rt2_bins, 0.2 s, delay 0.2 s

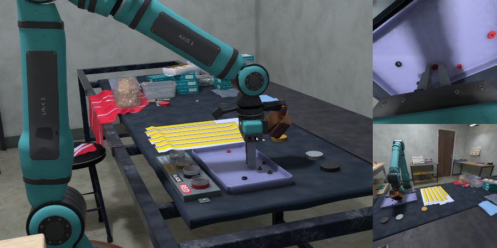R 562 -108 19, 0 0 -100, 34 94 0, 18. Camera -7 -1170 464, 33 90 -27, 93 -36 -5

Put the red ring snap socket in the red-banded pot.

0 128 127 137 128 128 130 255
